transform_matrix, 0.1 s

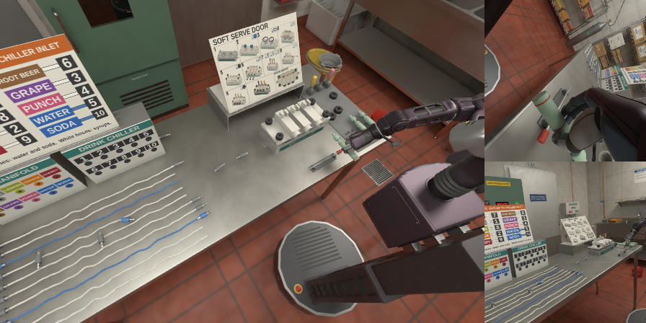R 364 -66 901, 34 9 -94, -26 97 -1, 19, tips 13 24 104, 20 55 105, 5 55 105, -9 35 47, -18 35 43. Base. Camera -32 552 1703, 48 -18 -86, -29 -96 4
matrix: -0.903 -0.257 0.343 0.364 -0.242 0.966 0.086 -0.066 -0.354 -0.005 -0.935 0.901; gripper: 0.019; thumb: 0.013 0.024 0.104; index: 0.020 0.055 0.105; middle: 0.005 0.055 0.105; ring: -0.009 0.035 0.047; little: -0.018 0.035 0.043
base: 0.000 0.000 0.000

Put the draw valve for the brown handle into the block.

matrix: -0.905 -0.256 0.341 0.352 -0.239 0.967 0.092 -0.011 -0.353 0.002 -0.936 0.910; gripper: 0.004; thumb: 0.015 0.041 0.098; index: 0.019 0.047 0.103; middle: 0.005 0.047 0.102
